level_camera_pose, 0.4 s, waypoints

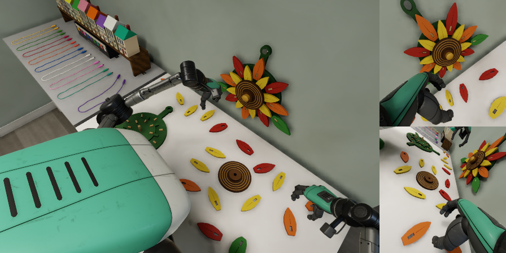R 389 754 228, -1 100 -1, -39 1 92, 56, tips 15 11 125, 24 81 126, 6 82 125, -10 40 67, -21 39 60. L 80 630 608, -1 100 0, -73 0 -68, 56, tips 15 -11 125, 24 -81 126, 6 -82 125, -10 -40 66, -21 -39 60. Base. Camera 855, 0 79 61, 100 0 0
R597689307499600499461501592056t500500500i500500500m500500500r500500500l500500500 L520658402499600500427500432056t500500500i500500500m500500500r500500500l500500500 B500500500

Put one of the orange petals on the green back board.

R618698315499600499461500592053t500501500i500499500m500498500r500501499l500500501 L545690391500600500424500435053t500498500i500501500m500501500
